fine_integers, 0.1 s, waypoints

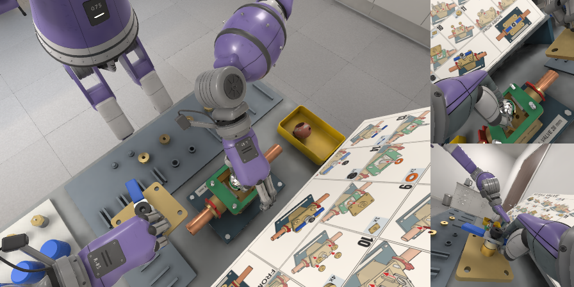R 519 -184 143, -7 46 -89, 25 87 43, 0, tips 16 45 121, 24 51 124, 5 41 118, -11 43 56. L 553 -1 79, 8 0 -100, -97 21 -8, 48, tips 15 -16 124, 17 -52 126, 4 -106 125, -12 -107 122. Base. Camera 655 -160 605, -37 30 -88, 66 75 -2
51867,-18424,14277,-3396,-29153,-6958,0,1610,4525,12067,2414,5117,12363,520,4091,11828,-1090,4335,5583,55275,-142,7885,-19279,23966,-763,4759,1492,-1617,12397,1654,-5159,12564,413,-10592,12515,-1210,-10709,12171,0,0,0

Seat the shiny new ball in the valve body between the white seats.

51809,-18454,14579,-3253,-29188,-6965,0,1706,7019,10750,1786,3017,11270,413,3461,11329,-1079,4369,5650,55239,-170,5697,-19240,23916,-848,3276,1565,-2483,12311,1721,-4520,12399,417,-10610,12513,-1203,-10621,12160,-29,22,0
